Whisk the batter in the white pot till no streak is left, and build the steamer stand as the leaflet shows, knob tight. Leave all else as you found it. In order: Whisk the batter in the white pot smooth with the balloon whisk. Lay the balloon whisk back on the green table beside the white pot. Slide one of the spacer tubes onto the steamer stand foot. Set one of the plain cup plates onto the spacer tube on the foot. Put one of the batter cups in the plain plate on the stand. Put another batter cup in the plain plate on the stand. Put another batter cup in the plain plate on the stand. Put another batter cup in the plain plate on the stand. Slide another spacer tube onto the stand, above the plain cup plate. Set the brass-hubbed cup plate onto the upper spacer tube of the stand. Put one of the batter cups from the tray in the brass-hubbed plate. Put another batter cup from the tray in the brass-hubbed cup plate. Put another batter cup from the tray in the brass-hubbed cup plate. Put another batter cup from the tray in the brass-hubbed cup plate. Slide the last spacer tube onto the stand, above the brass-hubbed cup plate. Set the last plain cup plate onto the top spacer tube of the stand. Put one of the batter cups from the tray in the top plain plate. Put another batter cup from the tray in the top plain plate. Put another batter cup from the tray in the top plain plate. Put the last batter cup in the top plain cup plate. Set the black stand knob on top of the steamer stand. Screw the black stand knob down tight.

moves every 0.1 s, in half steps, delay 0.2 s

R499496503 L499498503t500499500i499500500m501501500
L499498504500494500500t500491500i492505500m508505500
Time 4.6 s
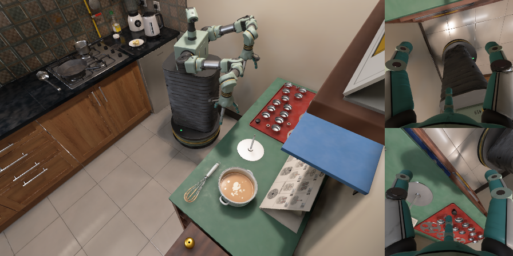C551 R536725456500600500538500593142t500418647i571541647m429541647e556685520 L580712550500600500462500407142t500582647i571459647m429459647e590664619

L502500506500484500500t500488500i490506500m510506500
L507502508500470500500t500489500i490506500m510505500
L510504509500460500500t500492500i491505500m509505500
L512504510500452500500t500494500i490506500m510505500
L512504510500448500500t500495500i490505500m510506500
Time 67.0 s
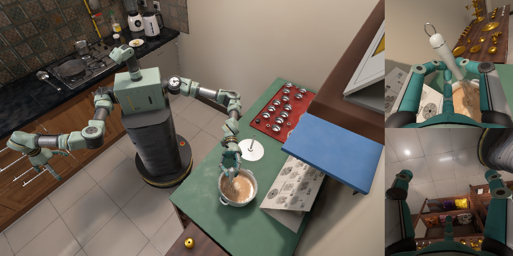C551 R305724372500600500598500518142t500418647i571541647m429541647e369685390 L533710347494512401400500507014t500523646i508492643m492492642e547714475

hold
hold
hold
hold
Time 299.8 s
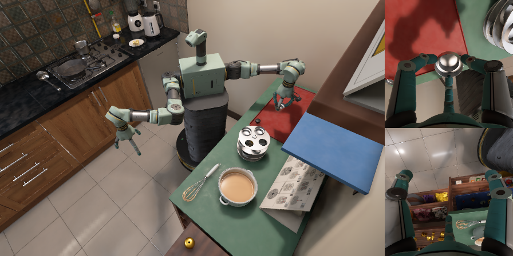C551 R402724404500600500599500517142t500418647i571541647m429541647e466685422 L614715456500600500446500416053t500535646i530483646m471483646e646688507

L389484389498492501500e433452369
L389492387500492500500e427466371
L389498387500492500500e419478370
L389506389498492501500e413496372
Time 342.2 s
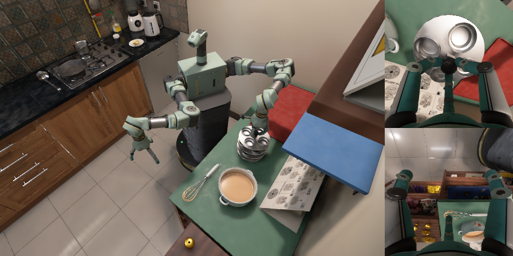C551 R425725388500600500594500535142t500418647i571541647m429541647e486685417 L576727418500600500476500597027t500522646i518489646m481489646e614665477

Lt500490496i488506494m513507494
Lt500492497i491505496m510505496
Lt500497499i497502499m503502499
Lt500501500i501500500m499500500
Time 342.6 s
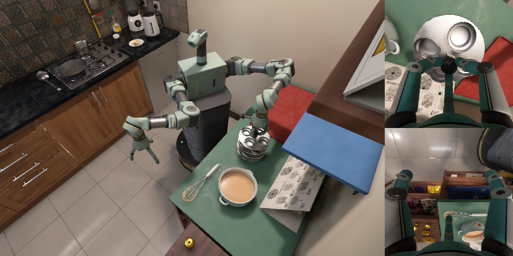C551 R425725388500600500594500535142t500418647i571541647m429541647e486685417 L576727418500600500476500597027t500522646i519489646m481489646e614664477

Lt500502500i502499500m498499500
Lt500503500i502498500m497498500
Lt500504500i503498500m497498500
hold
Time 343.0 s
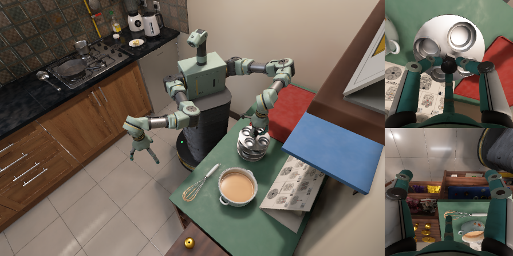C551 R425725388500600500594500535142t500418647i571541647m429541647e486685417 L576727417500600500476500597032t500524646i521488646m480489647e614664477

Li502499500m498499500
L499496504500492500500i502499500m498499500
L499496504500456500500e502514495
L499496503500412500500m499499500
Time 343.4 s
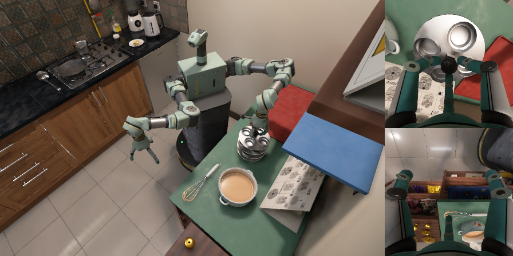C551 R425725388500600500594500535142t500418647i571541647m429541647e486685417 L576727417500600500476500597038t500528646i523487646m477487647e614665477

L501498502500374500500
L501498502500354500500
L501498502500346500500
L499498504500342500500
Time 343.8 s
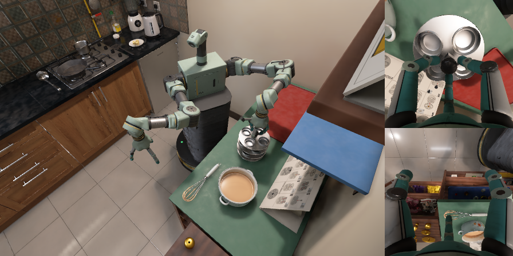C551 R425725388500600500594500535142t500418647i571541647m429541647e486685417 L576727417500600500439500579040t500528646i524486646m475486647e615666476

L501498504497342499500
L501498504499342498500
L501498504500342500500
L501498502500342500500
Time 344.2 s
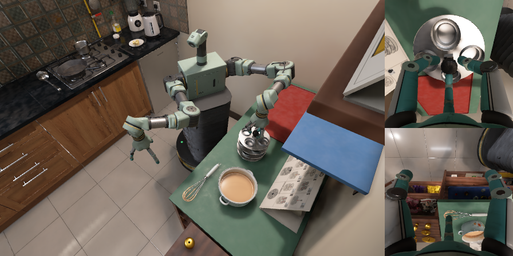C551 R425725388500600500594500535142t500418647i571541647m429541647e486685417 L576727418500600500401500512040t500528646i524486646m475486647e615668476

L501498502498342501500
L499498503500342500500
L499498504500342500500
L499498504500342500500
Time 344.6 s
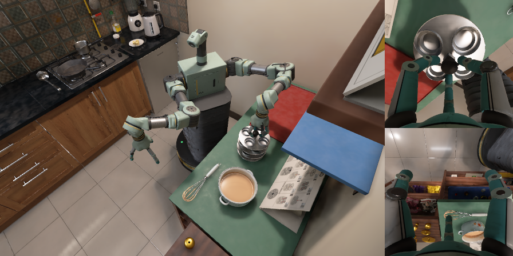C551 R425725388500600500594500535142t500418647i571541647m429541647e486685417 L576727417500600500423500437040t500528646i524486646m475486647e616671476

L501498504500340500500e503528490
L499496503500342500500
L499498503500342500500
L499498503500342500500
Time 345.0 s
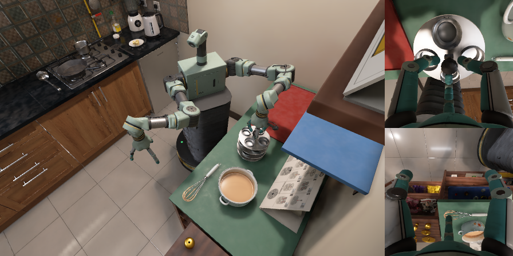C551 R425725388500600500594500535142t500418647i571541647m429541647e486685417 L576727418500600500492500400040t500528646i524486646m475486647e617674475

L499498503499342498500
L499498503500342500500
L499496503500342500500
L499498503500342500500e498534488
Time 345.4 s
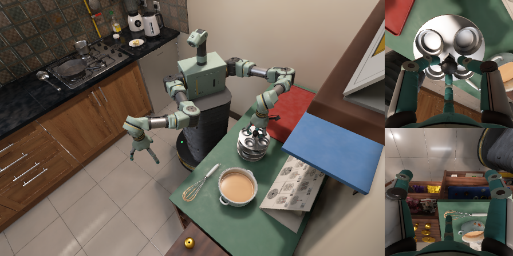C551 R425725388500600500594500535142t500418647i571541647m429541647e486685417 L576727418500600500567500426040t500528646i524486646m475486647e617677474

L501498502500340500500
L499498503500340500500
L499498503500342500500
L499498503500342500500
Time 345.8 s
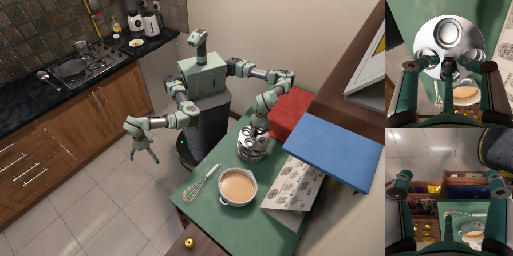C551 R425725388500600500594500535142t500418647i571541647m429541647e486685417 L576727418500600500600500497040t500528646i524486646m475486647e617682473

L499498503500342500500
L501498502500348500500
L501498502500386500500
hold
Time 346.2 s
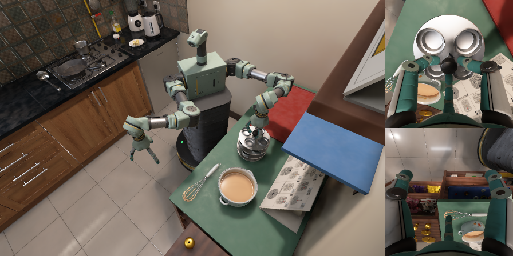C551 R425725388500600500594500535142t500418647i571541647m429541647e486685417 L576727418500600500571500570040t500528646i524486646m475486647e617686472

hold
hold
L499498503500496500500
hold
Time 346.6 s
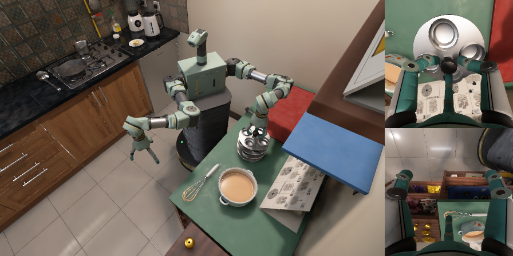C551 R426725388500600500594500535142t500418647i571541647m429541647e486685417 L576727418500600500539500592040t500528646i524486646m475486647e617688471

hold
hold
Lt500496500i497502500m504502500
Lt500495500i496502500
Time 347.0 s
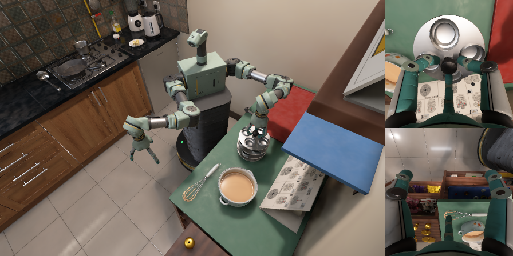C551 R425725388500600500594500535142t500418647i571541647m429541647e486685417 L576727418500600500538500593040t500528646i524486646m475486647e617688471

Lm504503500
Lt500495500i496502500m504503500
Lt500501500i496502500m504502500
L501496502t500497499i497502499m504502498
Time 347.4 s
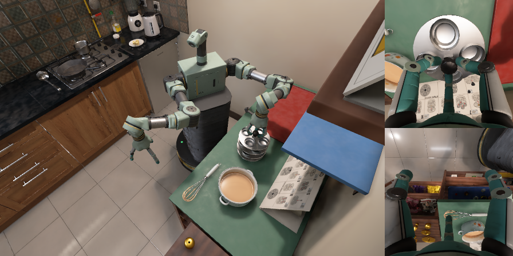C551 R425725388500600500594500535142t500418647i571541647m429541647e486685417 L576727418500600500538500592032t500524647i521488646m479488647e617688471

Lt500490496i490506495m512507494
Lt500484493i483510490m519511489
L501496504500508500500t500487494i485508492m516509492
L501496504498544501500t500489495i487507494m513508493
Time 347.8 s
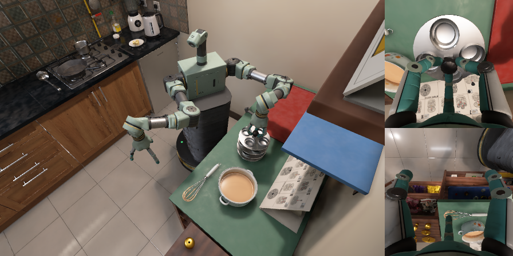C551 R425725388500600500594500535142t500418647i571541647m429541647e486685417 L576727418500600501538500592028t500522646i519489646m481489646e617688471

L501496504498588501500i488507494
L501496502498624501500e499478503
L501496502500644500500
L501496502500650500500t500488495i486508493m515509492
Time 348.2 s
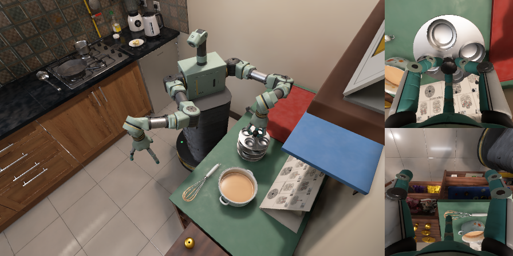C551 R425725388500600500594500535142t500418647i571541647m429541647e486685417 L576727418500600500559500581027t500522646i519489646m481489646e617686472

L501496504500654500500t500487494i484509492m517511491
L501496504500654500500t500485493i482511490m519512489
L501496504500654500500t500484493i481511490
L501496504500654500500
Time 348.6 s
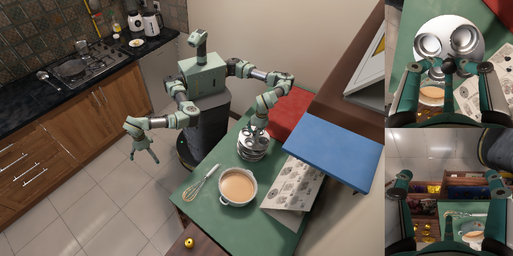C551 R425725388500600500594500535142t500418647i571541647m429541647e486685417 L576727418500600500598500518027t500521646i519489646m481489646e617681473

L501496504500656500500t500485493m520512489
L501496502500656500500e497484503
L501496502500656500500
L501496502500656500500
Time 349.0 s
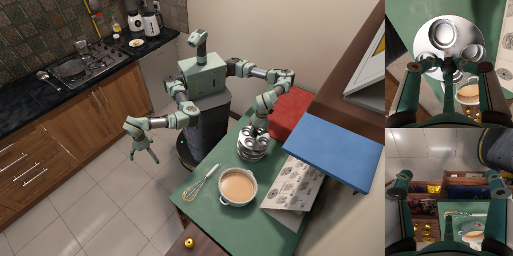C551 R425725388500600500594500535142t500418647i571541647m429541647e486685417 L576727418500600500582500443027t500521646i518489646m481489646e617677474

L501496502500656500500i483511490m519512489
L501496502500654500500
L501496504500654500500
L501496504500654500500
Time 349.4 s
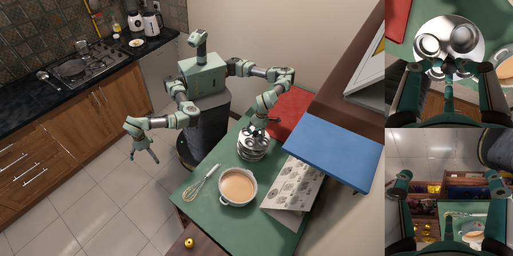C551 R425725388500600500594500535142t500418647i571541647m429541647e486685417 L576727418500600501517501401027t500521646i518489646m481489646e617674475

L501496502500656500500
L501498502500656500500
L501498502500656500500
L501498502500656500500
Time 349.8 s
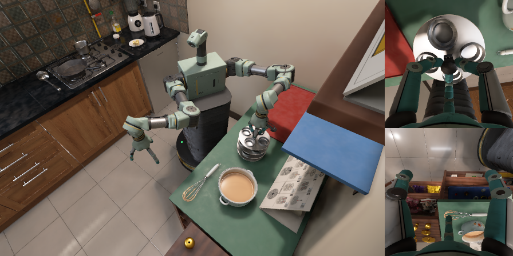C551 R425725388500600500594500535142t500418647i571541647m429541647e486685417 L576727418500600500442501419027t500521646i518489646m481489646e616671475

L501496502500656500500
L501496502500656500500
L501498502500656500500
L501498502500656500500
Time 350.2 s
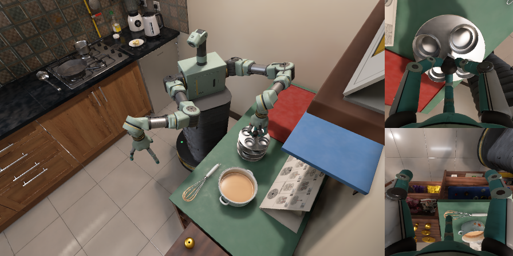C551 R425725388500600500594500535142t500418647i571541647m429541647e486685417 L576727417500600500401500485027t500521646i518489646m481490646e615668476

L501498502500654500500
L501498502500654500500
L501498502500648500500
L501496504500612500500
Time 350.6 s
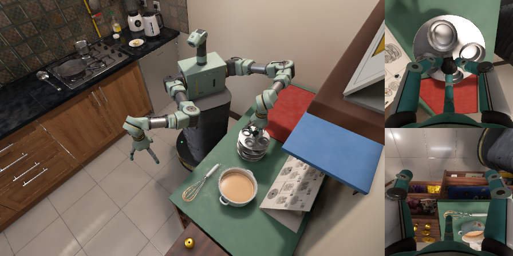C551 R425725388500600500594500535142t500418647i571541647m429541647e486685417 L576727417500600500420500559027t500522646i518489645m481490646e615666477

hold
L501496502500532500500t500484493i482512490m520511489
hold
hold
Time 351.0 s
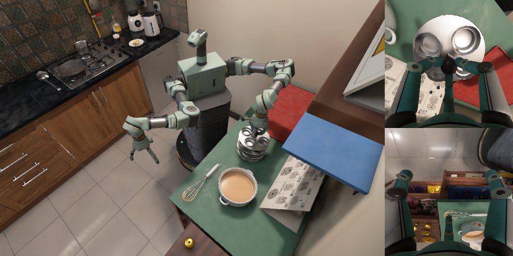C551 R425725388500600500594500535142t500418647i571541647m429541647e486685417 L576727418500600500464500593027t500522646i518489646m481490646e614665477

Lt500489495i488508494m513508493
hold
Lt500492497i491506496m510506496
Lt500497499i497502499m504502499
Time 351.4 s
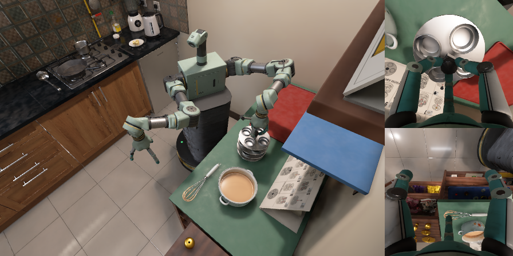C551 R425725388500600500594500535142t500418647i571541647m429541647e486685417 L576727417500600500467500594027t500522646i519490646m481489646e614665477

Lt500501500i500499500m500499500
Lt500502500i502499500m499499500
Lt500502500i502498500m497498500
Lt500503500i503498500
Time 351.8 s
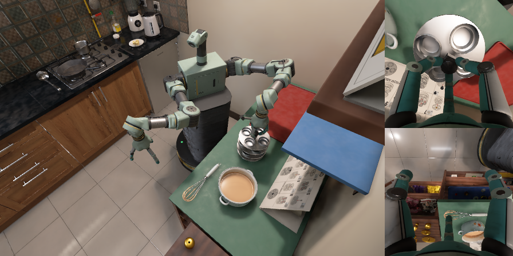C551 R425725388500600500594500535142t500418647i571541647m429541647e486685417 L576727417500600500467500594030t500524646i520489646m480489647e614665477

hold
L499498504m498499500
Lt500501500i501499500m498499500
Lt500501500i501499500m498499500
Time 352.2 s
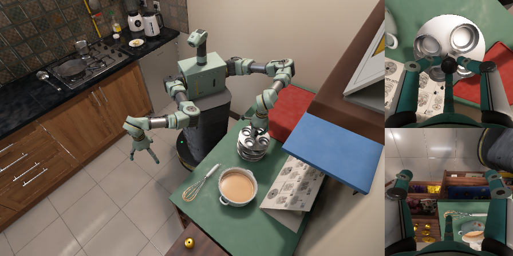C551 R426725388500600500594500535142t500418647i571541647m429541647e486685417 L576727417500600500467500594037t500527647i523487646m478487647e614665477

L501498502500492500500i501499500
L501498502500454500500
L501498502500410500500
L499498503500374500500e504520492
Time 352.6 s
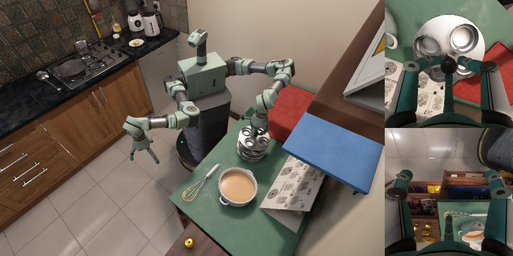C551 R425725388500600500594500535142t500418647i571541647m429541647e486685417 L576727418500600500465500594040t500528647i524486646m476486647e614665477

L499498503500354500500
L501498504500346500500
L501498504500344500500
L501498504498342501500
